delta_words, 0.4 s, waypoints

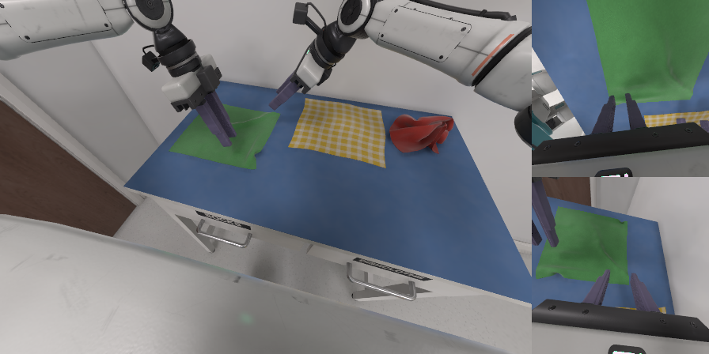R 35 294 496, -50 79 35, 39 -16 91, 48. L -96 315 352, 32 94 -8, 25 0 97, 24. Base. Head 14 54. Camera 1144, 0 81 58, 100 0 0

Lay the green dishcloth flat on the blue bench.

R left 9 down 4 near 44 tipnear 6 ccw 5 tipleft 3 open 5 L left 69 up 9 away 58 tipright 1 open 13 B500500500 E500500
